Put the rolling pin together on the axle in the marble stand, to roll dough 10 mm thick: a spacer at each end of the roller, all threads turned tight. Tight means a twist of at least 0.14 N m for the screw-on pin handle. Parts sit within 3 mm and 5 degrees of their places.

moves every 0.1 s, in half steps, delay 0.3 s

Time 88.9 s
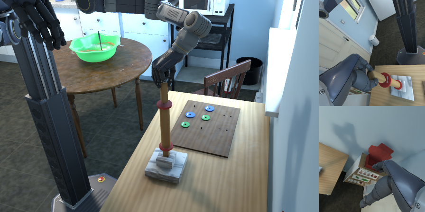C534 R433553401500600501584500446096t515488623i521606624m504606625r487607622l472604602e368565409 L499627473499600500597501524009t516471624i515437625m507455563r490457556l478458551e493578545

L500500502500496500500t500494499i501506499
L500502502500490500500t501500500i500499500
L498502504500484500500t500502500i500499500
L500500506500474498500t500503500i500498500
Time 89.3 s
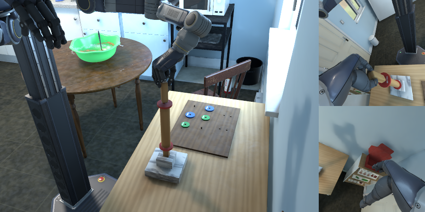C534 R434553401500600500584500446096t515488623i521606624m504606625r487607622l472604602e368565409 L499627474500600500597500525010t516471624i515437625m507455563r490457556l478458551e493578545

L500500506500442498500t500504500i500497500e519506568
L500500504500408500500t500506500i500493500m500500502r500502502l500501502
L500498506498394502500m500501507r500501504l501502503e515500612
L498496506498394500500m500502508r500503504l501503504
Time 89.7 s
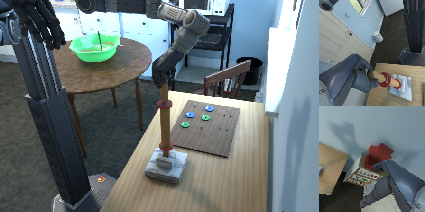C534 R434553401500600501584501446096t515488623i521606624m504606625r487607622l472604602e368565409 L499627473501600501588499548015t515474624i515434625m507455563r490457556l478458551e496579554

L498496504498404500500m500501507r500501506l501501505e504454573
L496498500498416500500m500500504r500500504
L498498500498422500500m499499503r500500504l500500503e494424520
L498498500498428500500
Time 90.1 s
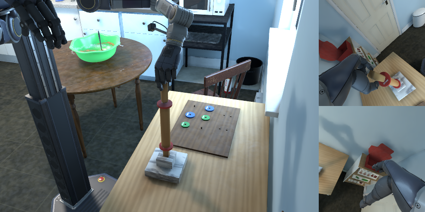C534 R434553402500600500584500446096t515488623i521606624m504606625r487607622l472604602e368565409 L499627474500600501529499596021t515479624i515428625m507457571r490460561l479461556e498575574

L498498502498432500500m500500501r500500502l500500502
L496498504500432502500e490446473
L496500504500428502500r500500501e495472465
L498500502500424500500
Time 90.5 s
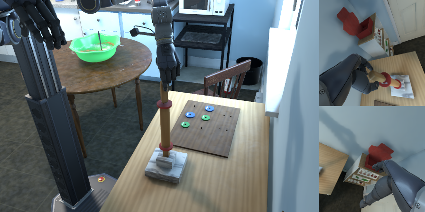C534 R434553401500600500584500446096t515488623i521606624m504606625r487607622l472604602e368565409 L499627474500600500475500597022t515479624i515427625m506456574r490460565l479461559e496558576

L500498502500418500500
L500498502500406500500e488486419
L500500502500394500500
L500498500500390498500e476504394
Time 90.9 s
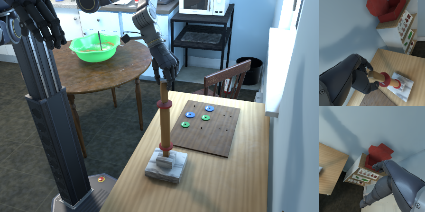C534 R434553401500600500584500446096t515488623i521606624m504606625r487607622l472604602e368565409 L499627474499600500427499568022t515479624i515427625m506457574r490460566l479461560e495553567

L498500502502390500500
L496500504502390500500e468524401
L496500506502404502500
L496500506502446502500
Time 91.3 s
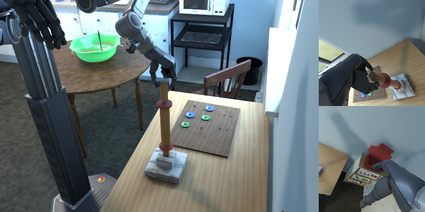C534 R434553401500600500584500446096t515488623i521606624m504606625r487607622l472604602e368565409 L499627473500600499400500494022t515479624i515427625m506457574r490460566l479461560e490553546

hold
L500500506500498500500
hold
hold
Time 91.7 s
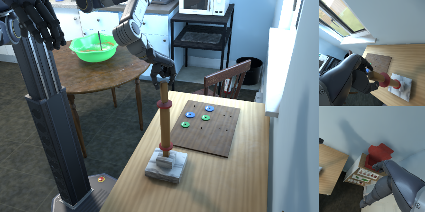C534 R434553401500600501584500446096t515488623i521606624m504606625r487607622l472604602e368565409 L499627473500600500412500452022t515479624i515427625m506457574r490460566l479461560e486557536

L498500502500504500500t500495500i500505500
L498500502500508500500
L500498504500514500500i500505500
L500498504500526500500t500496500i500505500
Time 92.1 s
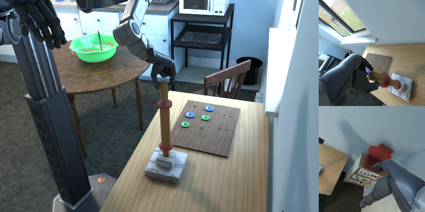C534 R434553401500600500584500446096t515488623i521606624m504606625r487607622l472604602e368565409 L499627474500600500412500453021t515478624i515428625m506457574r490460566l479461560e486557536

L500498504500560500500i500505500e515478543
L500498504500592500500t499496500i500505500
L500498506500604500500t499496500e527480590
L498498506498606502500t500496499i501506498l500500499
